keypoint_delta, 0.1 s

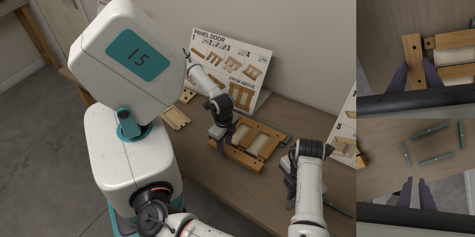R 226 857 400, 0 100 0, 39 0 -92, 18. L 44 956 688, 0 100 0, 65 0 76, 40. Base. Camera 994, -11 73 67, 99 15 0

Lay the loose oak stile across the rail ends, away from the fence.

R500500500 L499510501495500491508500506 B500500500
